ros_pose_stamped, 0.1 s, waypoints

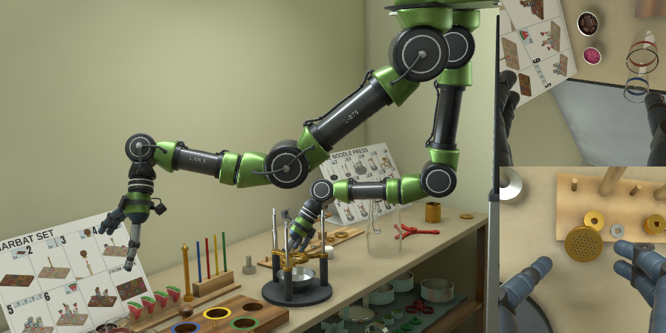R 562 -144 61, 43 -25 -87, -20 -96 18, 63, tips 0 -41 145, 12 40 147, -12 40 146. L 728 506 275, 47 14 -87, -80 49 -35, 126, tips 0 75 145, 12 -74 147, -12 -74 147. Base. Camera -222 1636 744, 45 -87 -20, -89 -45 -5
right_pose: {position: {x: 0.5619, y: -0.1439, z: 0.0609}, orientation: {x: 0.963, y: -0.077, z: 0.231, w: 0.112}}
right_gripper: {position: 0.0632}
right_thumb: {thumb_x: 0.0000, thumb_y: -0.0406, thumb_z: 0.1454}
right_index: {index_x: 0.0115, index_y: 0.0396, index_z: 0.1468}
right_middle: {middle_x: -0.0115, middle_y: 0.0398, middle_z: 0.1465}
left_pose: {position: {x: 0.7281, y: 0.5060, z: 0.2755}, orientation: {x: -0.501, y: 0.828, z: -0.063, w: 0.245}}
left_gripper: {position: 0.1261}
left_thumb: {thumb_x: 0.0000, thumb_y: 0.0752, thumb_z: 0.1454}
left_index: {index_x: 0.0115, index_y: -0.0741, index_z: 0.1465}
left_middle: {middle_x: -0.0115, middle_y: -0.0741, middle_z: 0.1465}
base: {forward: 0.0000, left: 0.0000, turn_left: 0.000}

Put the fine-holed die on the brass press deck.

right_pose: {position: {x: 0.5621, y: -0.1443, z: 0.0596}, orientation: {x: 0.963, y: -0.077, z: 0.232, w: 0.111}}
right_gripper: {position: 0.0634}
right_thumb: {thumb_x: 0.0000, thumb_y: -0.0409, thumb_z: 0.1454}
right_index: {index_x: 0.0115, index_y: 0.0400, index_z: 0.1469}
right_middle: {middle_x: -0.0115, middle_y: 0.0401, middle_z: 0.1465}
left_pose: {position: {x: 0.7283, y: 0.5056, z: 0.2752}, orientation: {x: -0.501, y: 0.828, z: -0.063, w: 0.245}}
base: {forward: -0.0001, left: -0.0003, turn_left: -0.001}
